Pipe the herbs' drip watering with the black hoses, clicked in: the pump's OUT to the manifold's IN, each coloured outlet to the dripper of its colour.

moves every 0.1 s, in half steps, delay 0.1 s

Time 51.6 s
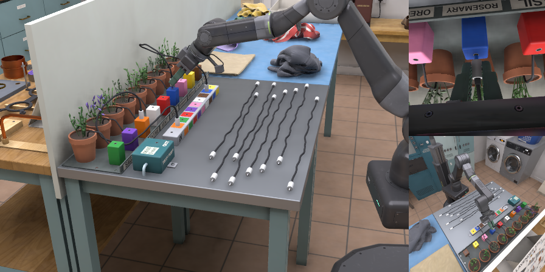C526 R467640640437575520471500404012e579563584

R501532498497500493500
R501542498
R501552498496500492500
R501554498
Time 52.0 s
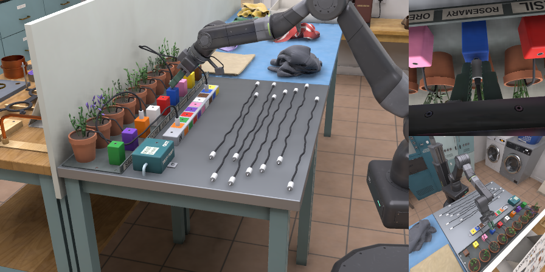C526 R467642640437575520471500404013e577564584

R502544497497500491500
R504542498
R505536496
R504516498496500495500
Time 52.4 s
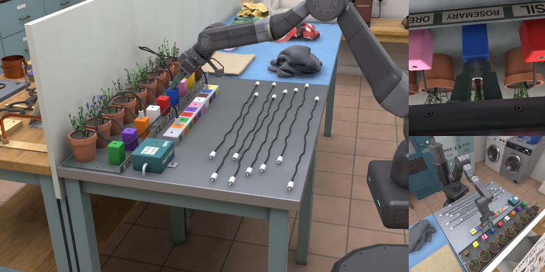C526 R467642640437575520471501404012e578564584

R502496497497500501500
R501492498499500502500
hold
hold
R501492498500500500511
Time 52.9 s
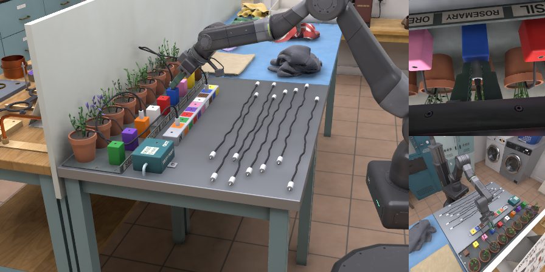C526 R467642640437575520471500404012e578564584

hold
hold
R501492498501500503500
hold
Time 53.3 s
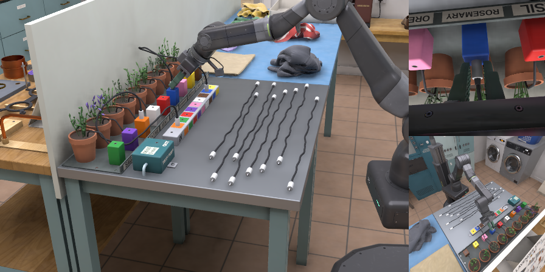C526 R467641640437575520471500404023e579563584

hold
R507496497
R530470492501498498500
R553444486503494495500
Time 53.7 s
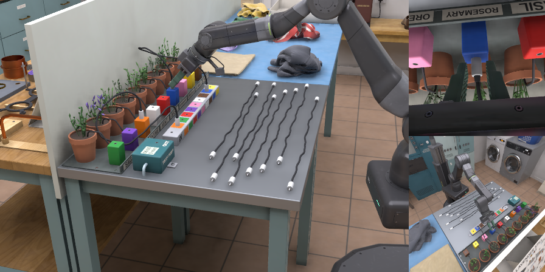C526 R470639640437575520471501404023e581561583

R558444489507488486500
R549460495511484476497
R544468499512482472500
R546470500512480472500
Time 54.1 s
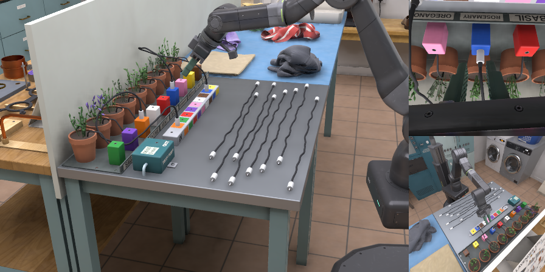C526 R481629638446582519483511402023e588555581

R548472501514480473500
R548478504515480471500
R548484504513478470500
R549488507513478470500
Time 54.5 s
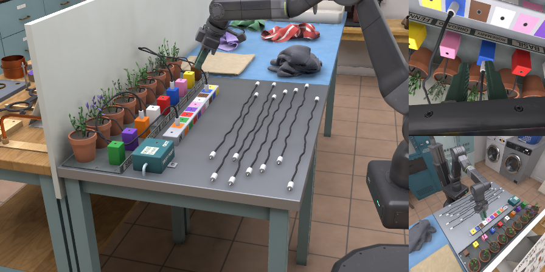C526 R491625639462590520502523403020e591554580

R552496509514480473500
R554504510514480473500
R553510512515480471500
R553514515515480471500
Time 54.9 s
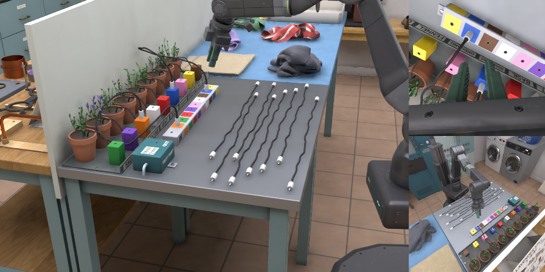C526 R502625642478594525523530407020e593553580

R553516515514480473500
R555514516514480473500
R553514515515480471500
R552516516515480471500
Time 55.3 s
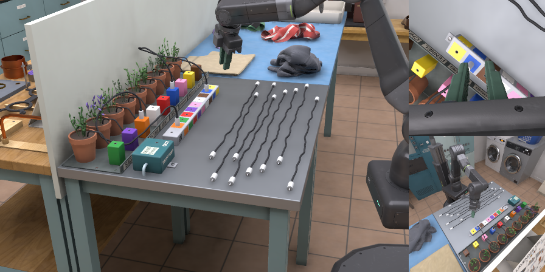C526 R514629646493594533543533416020e594552579

R552516516514480473500
R552516519514480473500
R549516521515480471500
R543518522513480470500
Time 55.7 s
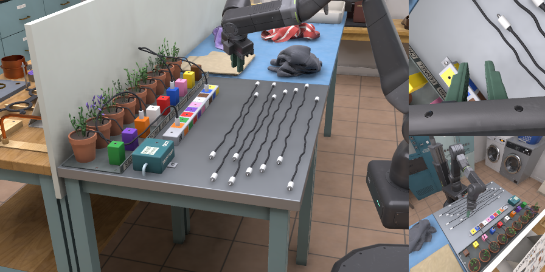C526 R524633650506590543562530428020e595551579

R538520526512480472500
R536522529514480473500
R532522531515480471500
R528524534515480471500
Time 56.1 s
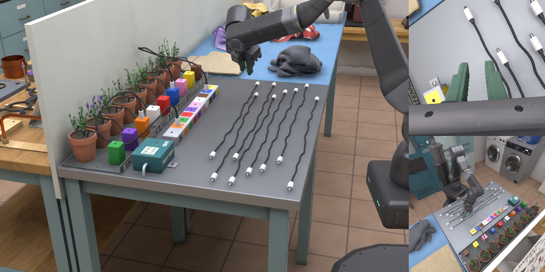C526 R532638657518583554578521441020e593553581

R523528537514480473500
R520528538514480473500
R517526539514480473500
R517528539514480473500
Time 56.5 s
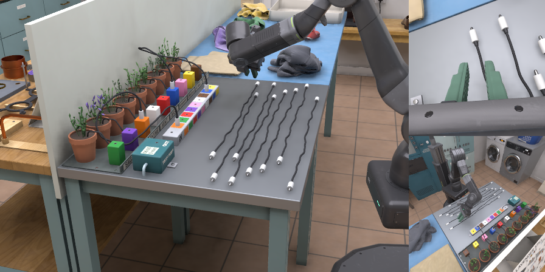C526 R536644665525572565589509456020e588557585

R517530539512482479500
R517528536509488487500
R511516522505494493500
hold
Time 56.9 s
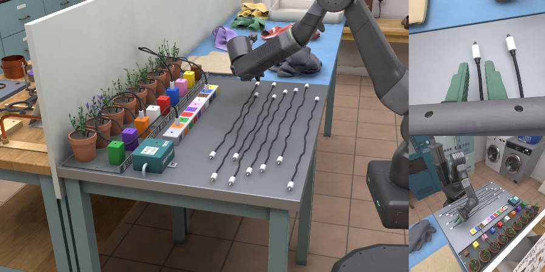C526 R539650673527565571594500465020e585560589

hold
hold
R510514524501494498500
R520528545501488498500
R520534545500490500500
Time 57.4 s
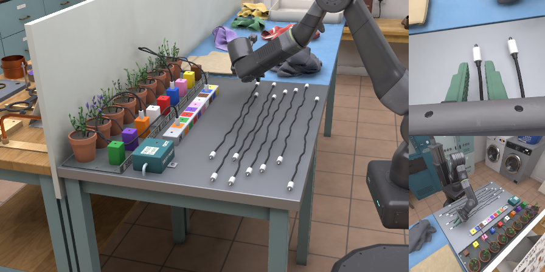C526 R540652676525564573595500468020e586561593

R511530530
R505520513
R503508502
hold
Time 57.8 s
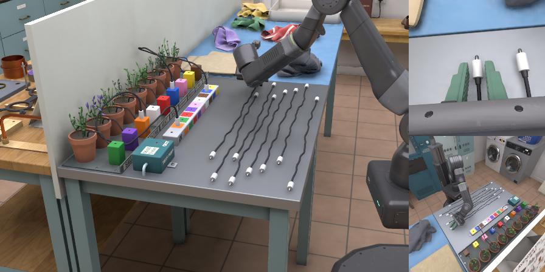C526 R542658682522564573596500471020e585563596

R501500498
R501500498500500500480
hold
hold
hold
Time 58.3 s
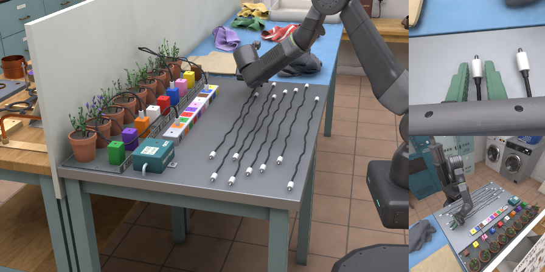C526 R542658682522564573596500471012e585563596

hold
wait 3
R499466494497506508500
R497436491491514516500
R489442485487518523500
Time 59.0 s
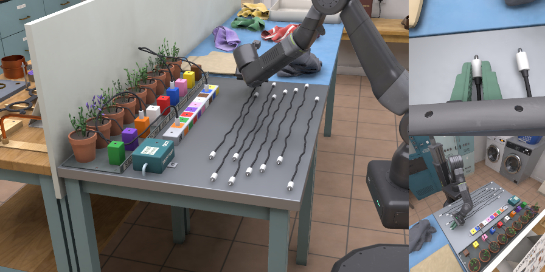C526 R542653682522566572595503468012e588560594

R482472480487520525500
R479488478487522525500
R480490476486522527500
R480488476485522529500
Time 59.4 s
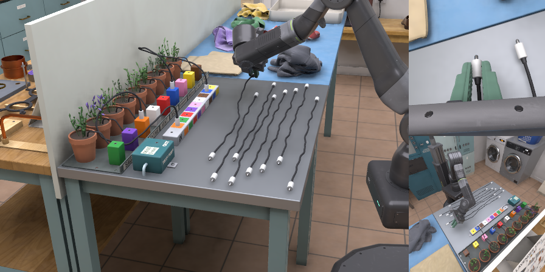C526 R538648678519577561587516453012e589558592

R483488476486520527500
R480488476486520527500
R480486476485522526500
R479486478485522526500
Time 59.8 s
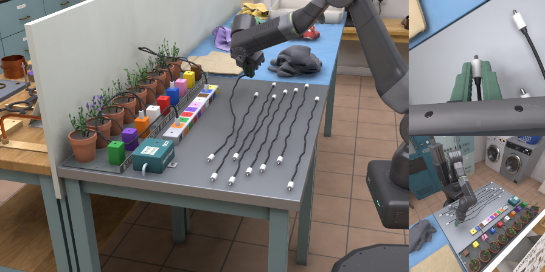C526 R533645673511586550573527437012e591557590

R479488478486520527500
R479488478486520527500
R477486477486522527500
R477486477486522527500
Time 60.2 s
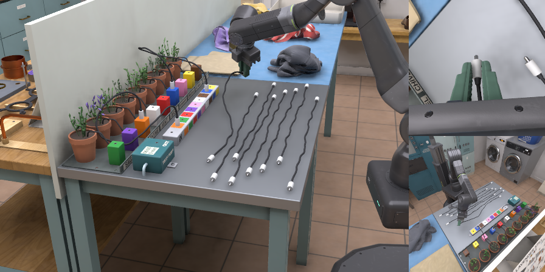C526 R528643669500592539556532424012e593555590

R479486478485522529500
R479486478485520529500
R479484478486520527500
R476484479486522527500
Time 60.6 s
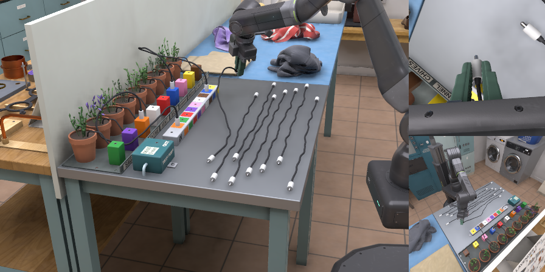C526 R523640664486594530536533413012e596553588

R478486480486522527500
R476488481486520527500
R477490484486520527500
R474494489485522526500
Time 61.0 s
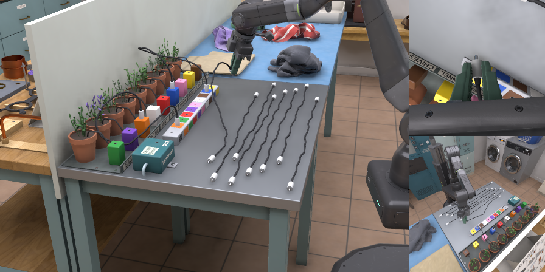C526 R517638660472593524514529405012e599551588

R473498494485522526500
R470504498486520527500
R470508501488520528500
R468510505486522527500
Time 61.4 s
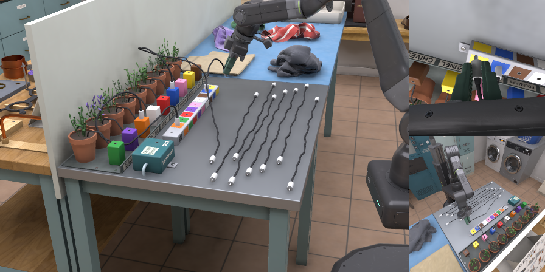C526 R511639659457588519494519402012e598552589

R467510506486522527500
R468510507486520527500
R471512507487518525500
R474518506492514519500
